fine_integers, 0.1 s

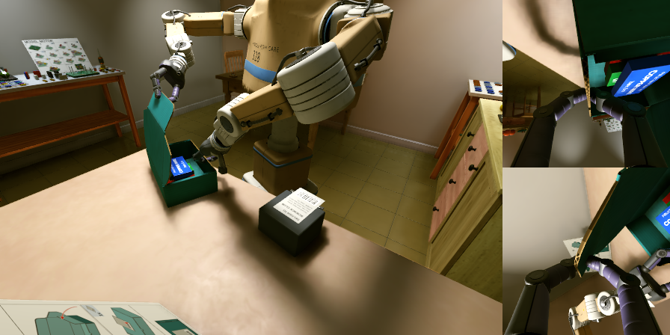R 434 -30 267, 54 76 -36, -54 -1 -84, 0, tips 0 -9 145, 0 6 145. L 342 30 64, 10 -67 -73, 99 0 14, 0, tips 0 8 145, 0 -4 144. Base. Camera 543 675 465, -42 -73 -54, -87 49 2
43421,-2954,26698,-16653,9869,-1109,0,0,-926,14453,0,613,14527,34202,3017,6407,17925,16978,-5570,0,0,823,14458,0,-443,14450,0,0,0

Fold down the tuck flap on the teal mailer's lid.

41382,-2952,25712,-16207,8523,-2409,0,0,1907,12604,0,-3256,11494,34213,3050,6301,17934,16982,-5560,18,0,-2015,12656,0,3291,11643,-14,4,3
